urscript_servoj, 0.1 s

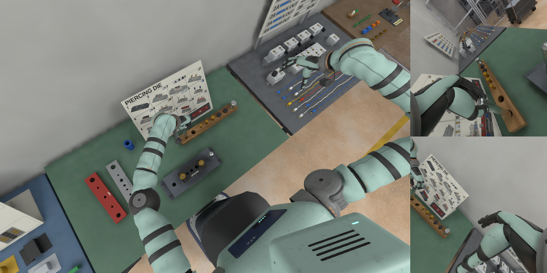R joints 43 128 -30 111 136 -67 33, 377 -441 1303, 0 0 -100, 100 0 0, 81, tips 13 -10 103, 20 89 104, 5 90 105. L joints 79 15 -71 50 119 -61 -25, 548 -82 1010, 1 0 -100, -16 99 0, 10, tips 13 -28 104, 21 -50 106, 6 -50 105. Torso joints 357. Base. Camera 243 118 1844, 24 -28 -93, -61 -79 8
servoj([0.7473, 2.2294, -0.5175, 1.9392, 2.3672, -1.1655, 0.5709]) # right
rq_move(0) # right
set_thumb([0.013, -0.010, 0.103]) # right
set_index([0.020, 0.089, 0.104]) # right
set_middle([0.005, 0.090, 0.105]) # right
servoj([1.3843, 0.2644, -1.2439, 0.8684, 2.0804, -1.0734, -0.4302]) # left
rq_move(224) # left
set_thumb([0.013, -0.028, 0.104]) # left
set_index([0.021, -0.050, 0.106]) # left
set_middle([0.006, -0.050, 0.105]) # left
set_torso([0.357])
set_base([0.000, 0.000, 0.0000])

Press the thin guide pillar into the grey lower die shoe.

servoj([0.7477, 2.2309, -0.5189, 1.9430, 2.3650, -1.1624, 0.5721]) # right
servoj([1.4348, 0.3789, -1.2521, 1.0353, 2.1388, -1.1264, -0.3677]) # left
rq_move(255) # left
set_thumb([0.015, -0.043, 0.099]) # left
set_index([0.018, -0.041, 0.103]) # left
set_middle([0.005, -0.044, 0.102]) # left
